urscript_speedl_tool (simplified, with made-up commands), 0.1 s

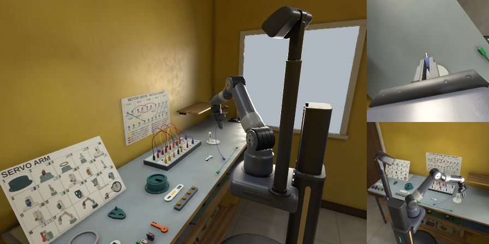R 283 494 1575, 27 94 20, 58 0 -81, 11. Base. Camera 606, -1 27 96, 100 3 0

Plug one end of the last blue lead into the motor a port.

speedl(in_tool([-0.244, -0.093, -0.135, -0.11, -0.89, 0.65]), a=5)
rq_move(255)
set_base([0.000, 0.000, 0.00])
